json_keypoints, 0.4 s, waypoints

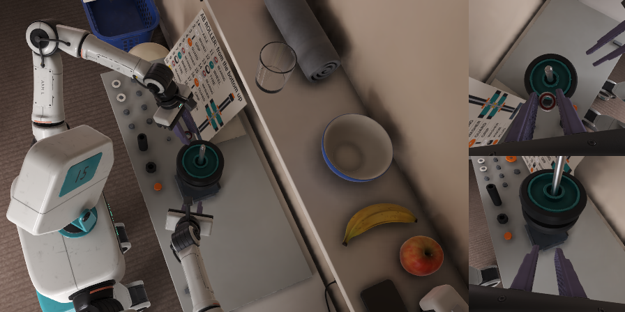R 387 -3 216, 31 53 -79, 86 -50 1, 29. L 433 173 344, 25 -28 -93, -75 -66 0, 34. Base. Camera 186 -373 1586, 26 32 -91, 92 -38 13
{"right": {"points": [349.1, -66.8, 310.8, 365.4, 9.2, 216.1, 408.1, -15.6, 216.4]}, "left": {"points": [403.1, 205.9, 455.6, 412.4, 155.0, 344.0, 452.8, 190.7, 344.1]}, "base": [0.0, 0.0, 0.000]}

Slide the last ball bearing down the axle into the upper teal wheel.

{"right": {"points": [349.3, -67.0, 310.6, 365.4, 9.1, 216.0, 408.1, -15.6, 216.3]}, "left": {"points": [434.1, 162.7, 487.5, 442.2, 113.4, 376.2, 478.3, 139.0, 376.3]}, "base": [-0.1, 0.0, 0.000]}
